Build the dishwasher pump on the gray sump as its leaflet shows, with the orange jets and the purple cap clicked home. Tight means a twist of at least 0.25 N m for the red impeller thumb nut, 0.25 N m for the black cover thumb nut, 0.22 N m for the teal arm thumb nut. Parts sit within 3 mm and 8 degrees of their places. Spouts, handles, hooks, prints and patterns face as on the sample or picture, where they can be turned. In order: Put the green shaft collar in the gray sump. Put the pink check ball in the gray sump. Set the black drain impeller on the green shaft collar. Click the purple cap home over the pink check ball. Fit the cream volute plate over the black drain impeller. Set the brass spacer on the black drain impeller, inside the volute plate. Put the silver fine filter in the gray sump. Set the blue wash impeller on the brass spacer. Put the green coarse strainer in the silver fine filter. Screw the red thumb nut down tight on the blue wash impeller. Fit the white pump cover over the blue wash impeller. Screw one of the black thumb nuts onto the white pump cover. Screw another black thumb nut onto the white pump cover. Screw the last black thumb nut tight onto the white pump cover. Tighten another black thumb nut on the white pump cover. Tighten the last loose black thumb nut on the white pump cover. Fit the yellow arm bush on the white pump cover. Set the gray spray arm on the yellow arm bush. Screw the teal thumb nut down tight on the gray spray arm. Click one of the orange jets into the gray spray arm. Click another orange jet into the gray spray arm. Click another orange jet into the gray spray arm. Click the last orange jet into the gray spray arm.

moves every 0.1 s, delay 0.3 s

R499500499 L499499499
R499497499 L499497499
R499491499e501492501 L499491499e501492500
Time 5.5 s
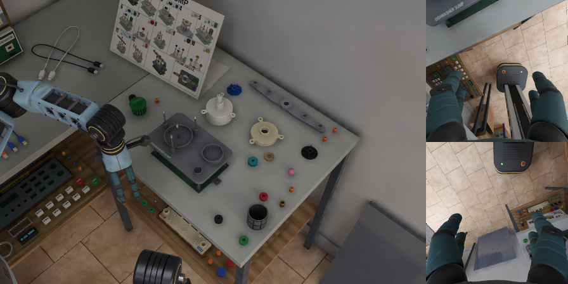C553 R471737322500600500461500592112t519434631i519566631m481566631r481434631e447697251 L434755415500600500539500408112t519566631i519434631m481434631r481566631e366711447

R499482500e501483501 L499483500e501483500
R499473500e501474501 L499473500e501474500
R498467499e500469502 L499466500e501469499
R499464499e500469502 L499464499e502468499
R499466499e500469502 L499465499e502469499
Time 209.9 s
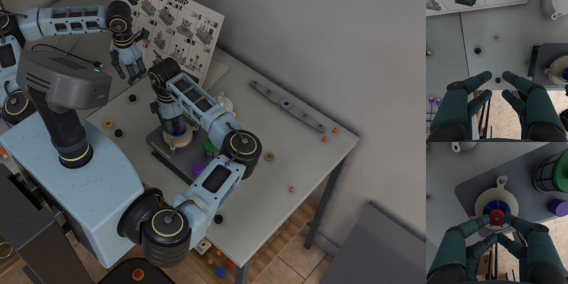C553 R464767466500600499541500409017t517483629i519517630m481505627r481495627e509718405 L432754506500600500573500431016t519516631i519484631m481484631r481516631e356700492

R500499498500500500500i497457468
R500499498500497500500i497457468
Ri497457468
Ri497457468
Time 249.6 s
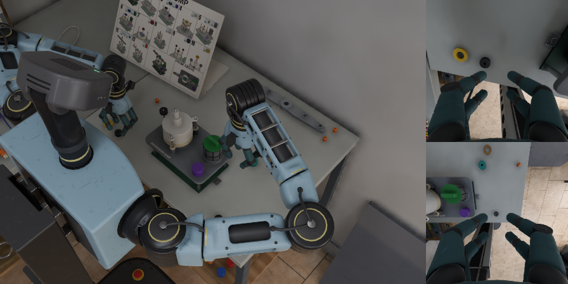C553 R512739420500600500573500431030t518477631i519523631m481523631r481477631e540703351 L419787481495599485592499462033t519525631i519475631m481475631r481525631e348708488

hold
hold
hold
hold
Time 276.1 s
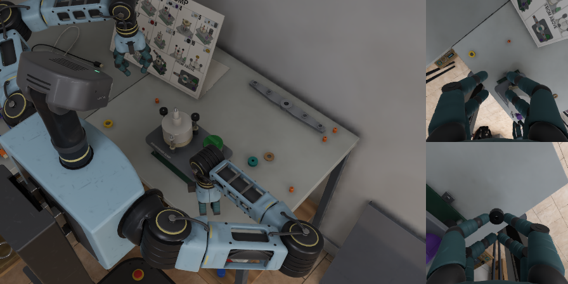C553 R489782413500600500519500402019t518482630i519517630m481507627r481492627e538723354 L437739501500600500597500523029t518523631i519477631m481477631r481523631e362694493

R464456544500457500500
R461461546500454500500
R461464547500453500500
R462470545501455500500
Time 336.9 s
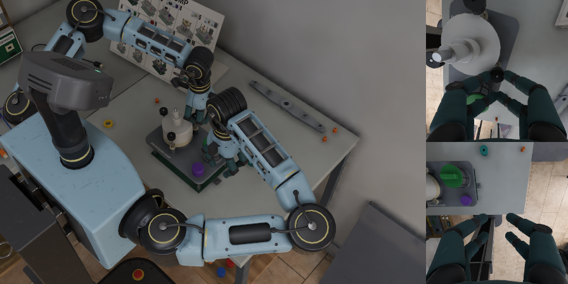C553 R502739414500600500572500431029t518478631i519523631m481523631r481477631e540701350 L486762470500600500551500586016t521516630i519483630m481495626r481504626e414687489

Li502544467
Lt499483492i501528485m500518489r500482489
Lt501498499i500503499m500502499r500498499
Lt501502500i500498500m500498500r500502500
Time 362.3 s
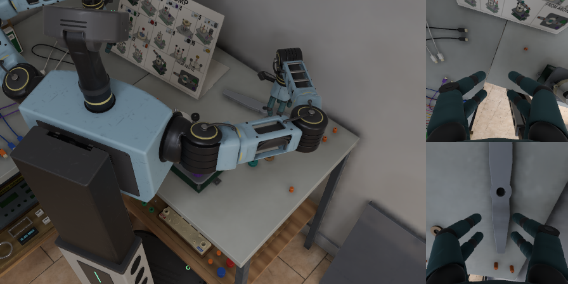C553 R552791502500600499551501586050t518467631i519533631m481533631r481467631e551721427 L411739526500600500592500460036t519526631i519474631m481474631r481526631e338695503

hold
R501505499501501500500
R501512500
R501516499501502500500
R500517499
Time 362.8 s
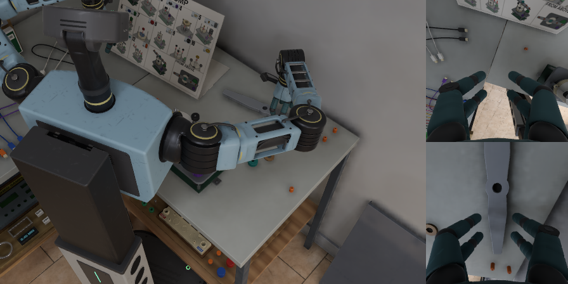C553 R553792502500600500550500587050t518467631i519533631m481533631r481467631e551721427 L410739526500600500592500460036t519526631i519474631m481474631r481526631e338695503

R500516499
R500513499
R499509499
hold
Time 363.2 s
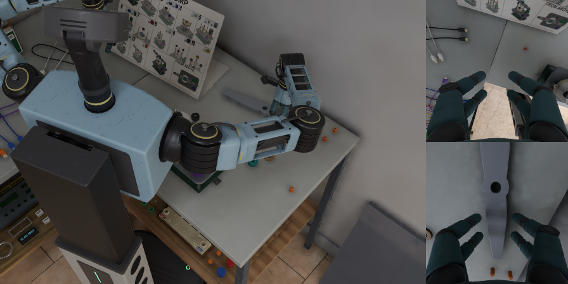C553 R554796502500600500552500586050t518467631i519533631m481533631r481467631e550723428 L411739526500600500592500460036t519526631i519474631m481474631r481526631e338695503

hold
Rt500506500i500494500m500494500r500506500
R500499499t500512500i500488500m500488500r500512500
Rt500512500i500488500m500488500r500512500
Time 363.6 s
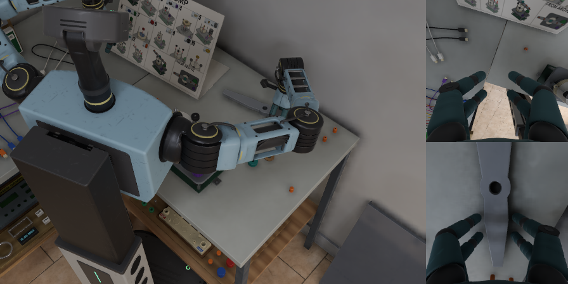C553 R554800502500600500552500586050t518467631i519533631m481533631r481467631e549724428 L411739526500600500592500460036t519526631i519474631m481474631r481526631e338695503

Rt500501499i500497499m500497499r500503499
Rt500506498i500489497m500490497r500508498
Rt500513495i500478492m500480492r500518493
Rt500518494i500472489m500474489r500525490
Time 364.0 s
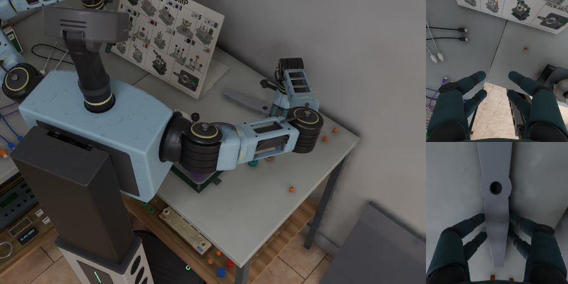C553 R554800502500600501552500586035t518475631i519526632m481525631r481476631e549724428 L411739526500600500592500460036t519526631i519474631m481474631r481526631e338695503

Rm500476490
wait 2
R499493499
R499487499
R499483499
R499483499
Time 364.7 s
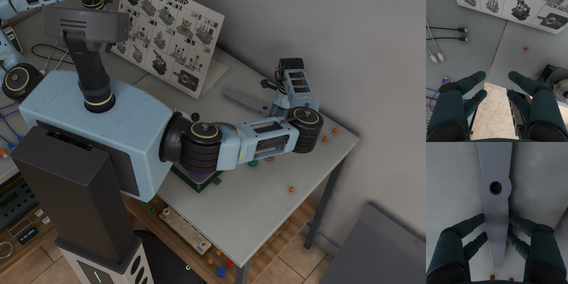C553 R554799502500600500552500586033t518475630i519524631m481522630r481478630e549724428 L411739526500600500592500460036t519526631i519474631m481474631r481526631e338695503

R499487499
R500491499
hold
hold
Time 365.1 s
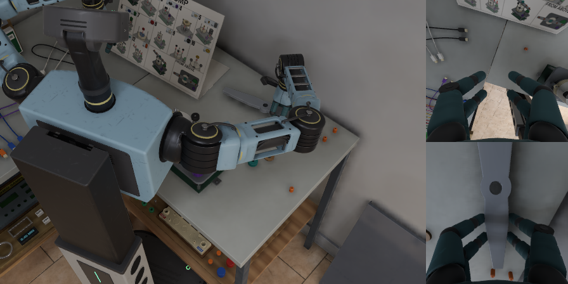C553 R554795502500600500552499586033t518475630i519524631m481522630r481478630e550723427 L411739526500600500592500460036t519526631i519474631m481474631r481526631e338695503

hold
R498491498t500520493i500469486m500472488r500528488
R497482497t500524490i500464481m500467483r500533483
R495469495t500525490i500463481m500466483r500534483
R494460494500501501500i500463480m500466482
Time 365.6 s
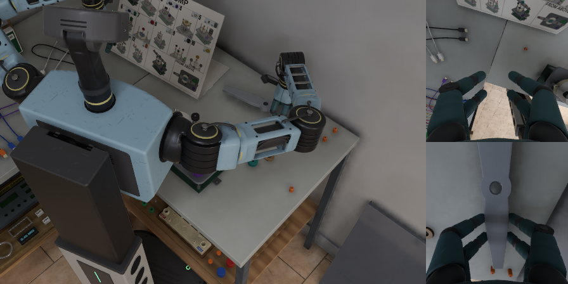C553 R554794502500600500552500586033t518475630i519524631m481522630r481478630e550722427 L411739526500600500592500460036t519526631i519474631m481474631r481526631e338695503

R493455494500507501500
R494455493500513501500
R493457493500519501500
R492460493499522501500
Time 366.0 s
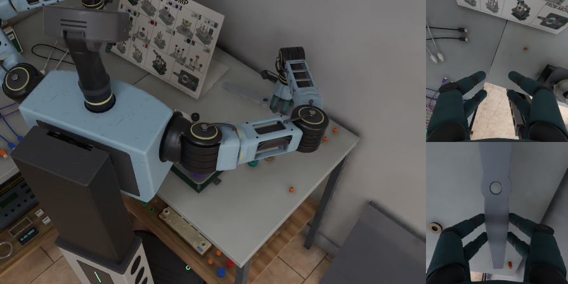C553 R553785501500600501552499585032t518476630i519524631m481522630r481478630e552718424 L411739526500600500592500460036t519526631i519474631m481474631r481526631e338695503

R489464493497522503500
R488469494495521506500
R487474494493519510500
R486477494491518514500
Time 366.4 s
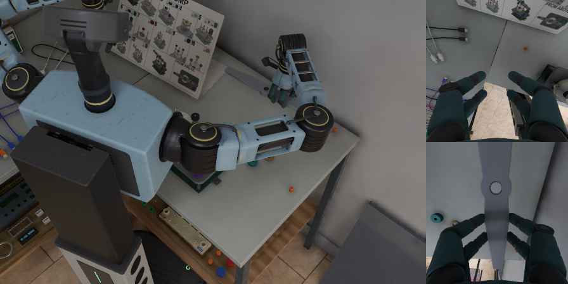C553 R550772499500600500568500573032t518476630i519524631m481522630r481478630e553714423 L411739526500600500592500460036t519526631i519474631m481474631r481526631e338695503

R484479493491517516500
R482480493491516518500
R482481493492516518500
R482482492493516518500
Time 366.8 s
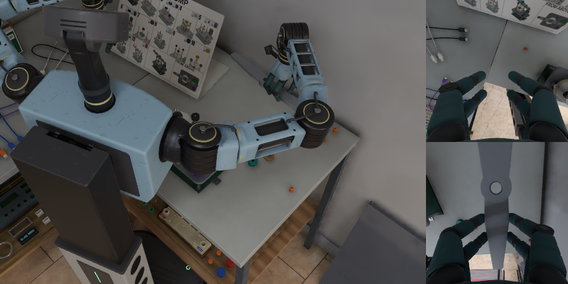C553 R546763498489599493581513557032t518476630i519524631m481522630r481478630e553713425 L411739526500600500592500460036t519526631i519474631m481474631r481526631e338695503

R481483492494516518500
R481483492495516519500 L501500498t500505500i500495500m500495500r500505500
R481482492496516519500e503501491 L509502496498501497500
R481482491497516520500e504501488 L519504493496502493500
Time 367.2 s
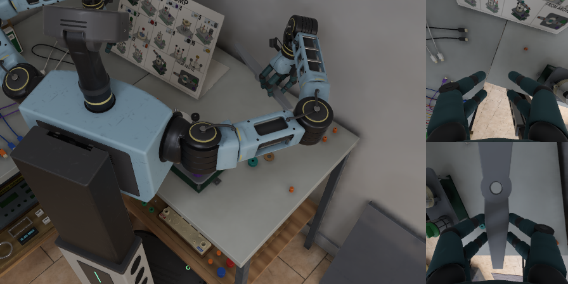C553 R540758496468594489585534540032t518476630i519524631m481522630r481478630e553713425 L411739526500600500592500460036t519526631i519474631m481474631r481526631e338695503

R481482491498515520500e505500485 L534506488492503487500
R481483491499515520500e505503481 L546507485490504483500
R481483491499515520500 L556507482487505479500m500499500
R481483491500516520500 L561505481486506477500
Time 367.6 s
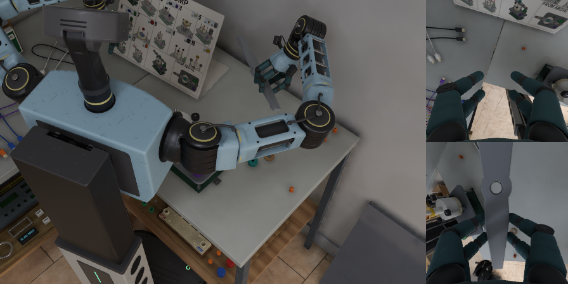C553 R534752494448585492582553523032t518476630i519524631m481522630r481478630e554713421 L414740525504600497591495459045t519531631i519470631m481470631r481530631e340695504

R481483491501516520500 L564503480486506475500
R480483491502516520500 L565500480486506473500
R480483491504516520500 L565497480486506472500
R480484490505516519500 L565493481486506471500
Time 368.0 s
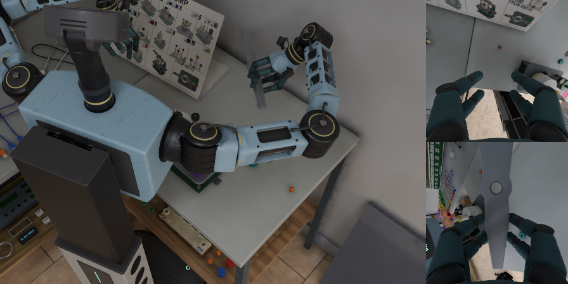C553 R527747491430572502572569509032t518476630i519524631m481522630r481478630e555715413 L432742519524596482585471456045t519531631i519469631m481469631r481531631e346697509

R480484490506516519500 L565490482486505470500e524518512
R480484490506516519500 L565488483486505468500
R479484490507516519500 L564485485486504466500
R479483491508516518500 L563481488485504465500
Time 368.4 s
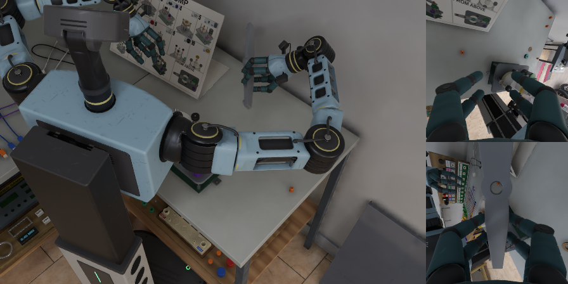C553 R521742489419555517556583501032t518476630i519524631m481522630r481478630e556715402 L453741513547581466569442457045t519531631i519469631m481469631r481531631e354702513

R478483491509516518500 L561479491485503463500
R478484491510516517500 L558477494485503462500
R479484490510516516500 L552476498486502462500
R479485490511515515500 L544477500486501465500
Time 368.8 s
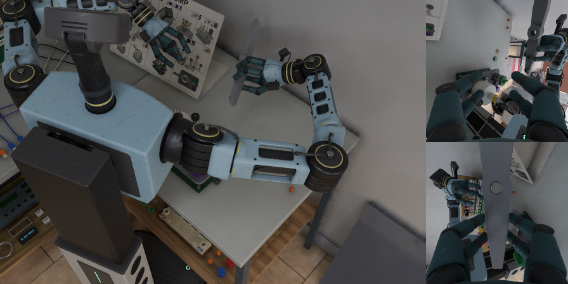C553 R514736487414536535538592499032t518476630i519524631m481522630r481478630e555713389 L474736508569554452542416466045t519531631i519469631m481469631r481531631e363712516

R481486491510511514500 L537480499489500471500
R482488493510507513500 L531485497491499478500
R485489495509503510500 L528491491495499486500
R488492496507501508500 L525495488
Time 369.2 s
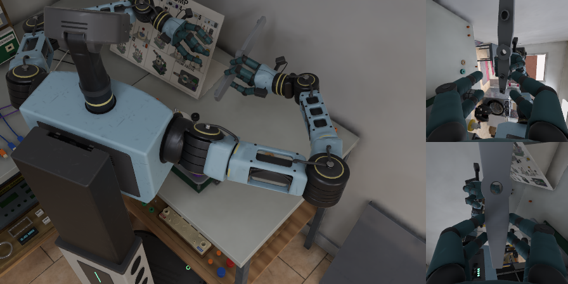C553 R508731485417516553521598504032t518476630i519524631m481522630r481478630e553708379 L491728507581517443506402480045t519531631i519469631m481469631r481531631e375727516

L517498489
L509499492
L502499496
hold
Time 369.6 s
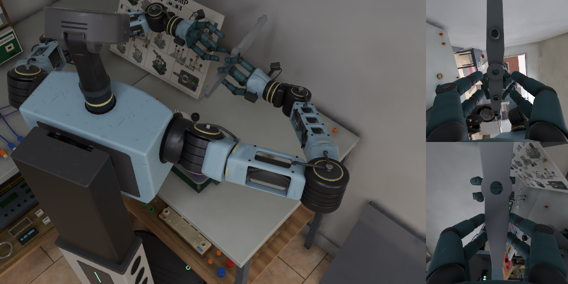C553 R504727484418502557510599512032t518476630i519524631m481522630r481478630e552707378 L501724504582501443491402485045t519531631i519469631m481469631r481531631e382732514

hold
hold
hold
R498499499
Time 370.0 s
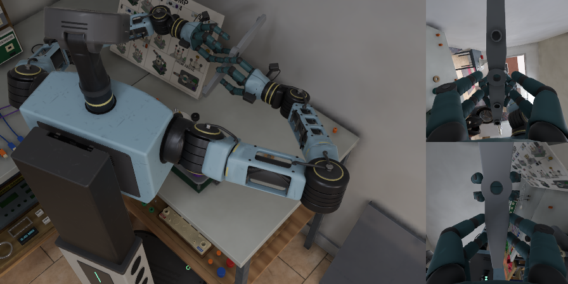C553 R503727483418500557509599513032t518476630i519524631m481522630r481478630e552707378 L502724503583500443490402485045t519531631i519469631m481469631r481531631e383733514

R497499499501499499500i500462479m500466483 L497499499
hold
hold
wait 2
R498499499 L506499495499501501500
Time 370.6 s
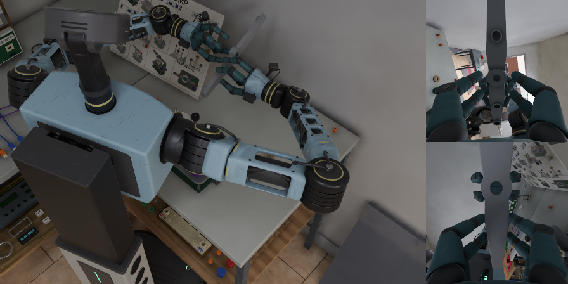C553 R503727483417500556510599513032t518476630i519524631m481522630r481478630e552707378 L502724503583500444490402485045t519531631i519469631m481469631r481531631e383733514

L512499490499501503500
L517499487
L517500487
L514500489
L511500490500500500500
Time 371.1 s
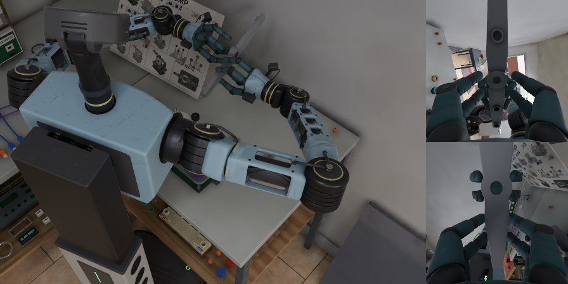C553 R503727483417500556510599513032t518476630i519524631m481522630r481478630e552707378 L505724501582502443492401486045t519531631i519469631m481469631r481531631e386732514

L507499493
hold
L500499498
Lt500494500i500506500m500506500r500494500
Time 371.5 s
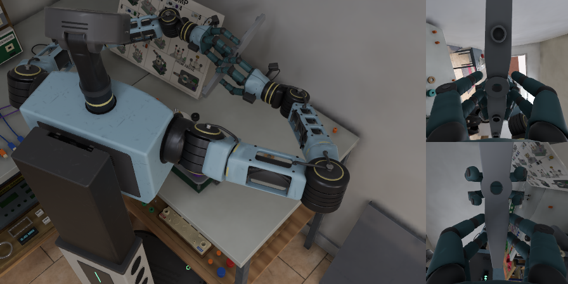C553 R503727483417500556510599513032t518476630i519524631m481522630r481478630e552707378 L510724498582502442493401486045t519531631i519469631m481469631r481531631e390732514

Lt500488500i500512500m500512500r500488500
Lt500488500i500512500m500512500r500488500
Lt500496499i500507499m500507499r500493499
Lt500490496i500516494m500517494r500485494
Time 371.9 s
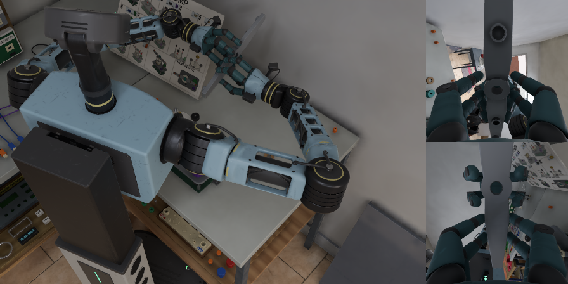C553 R503727483417500556510599513032t518476630i519524631m481522630r481478630e552707378 L510724498582502442493401486035t519525631i519474631m481474631r481526631e390732514

Lt500483493i500527488m500527488r500475489
Lt500482493i500527488m500528488r500473488
hold
hold
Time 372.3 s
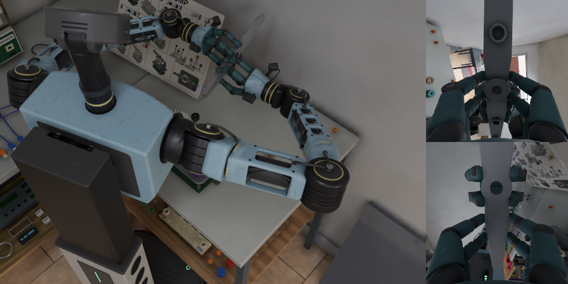C553 R503727483417500556509599513033t518476630i519525631m481523630r481478630e552707378 L510724498582502443493401486028t519522630i519478631m481477631r481522631e390732514

Rt500512496i500479492m500482493r500518493
Rt500501500i500501500m500501500r500501500
R499499499500501500500t500498500i500502500m500502500r500498500
Rt500496500i500503500m500503500r500496500
Rt500491500i500507500m500509500r500490500
Rt500491501i500508500m500510500r500490501
Rt500495501i500505500m500507500
hold
R503500496
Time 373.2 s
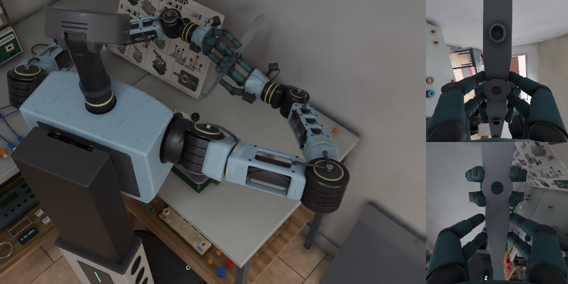C553 R503727483418500557509599513045t518469630i519530631m481529630r481472630e552707378 L510725498582502443493401486028t519522630i519478631m481477631r481522631e390732514

R511499491
R521499484m500500501
R531499477
R530503478498500498500
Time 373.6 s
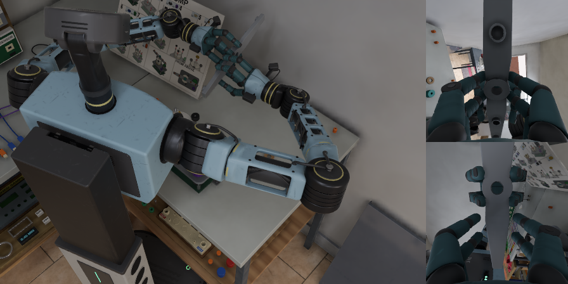C553 R504727483418500557509599513051t518466631i519534631m481534630r481466631e552707377 L510725498582502443493401487028t519522630i519478631m481477631r481522631e390732514

R520509485494500495500
R509518492487500490500 L497499499501500502500
R503528496480500485500 L494499498503500505500e495487504
R504535495475501480500 L490499496505499509500e490476508
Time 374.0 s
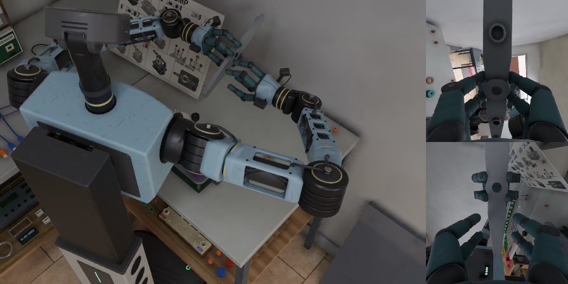C553 R513727477418502557510599512051t518466631i519534631m481534631r481466631e549703372 L510724497582502443493401486028t519522630i519478631m481477631r481522631e390732514

R509538492472503477500 L486498493508499513500
R515539488471505475500 L483500492510501516500
R520537485470506474500e499494499 L482499492512506518500
R525533482470507473500e500497501 L482499493513511519500
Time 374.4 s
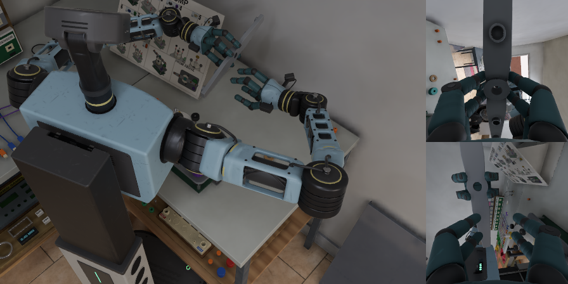C553 R515737475420526554526596491051t518466631i519534631m481534631r481466631e549700372 L509725497582509443499401483028t519522630i519478631m481477631r481522631e387726516

R530529480471508473500e500497501 L483499494513515518500
R535524477472509472500 L484499494514517517500
R539520474472510472500 L484500493514518516500
R542514471473511471500 L484499493515518516500
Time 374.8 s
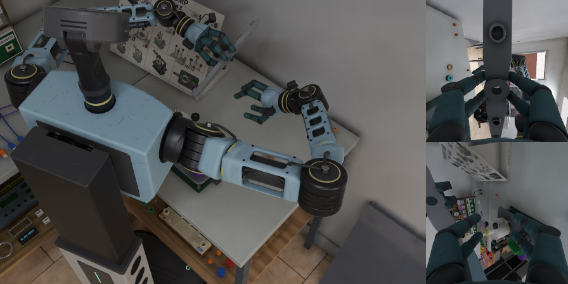C553 R522749470435562544548578460051t518466631i519534631m481534631r481466631e549698371 L503725495574531441516406470028t519522630i519478631m481477631r481522631e387713518

R544508468474512471500 L483499492516519515500
R545501468475512471500 L484499492517519514500
R544495468477511472500 L484499492518519513500
R538492473481509475500 L484500492518519512500
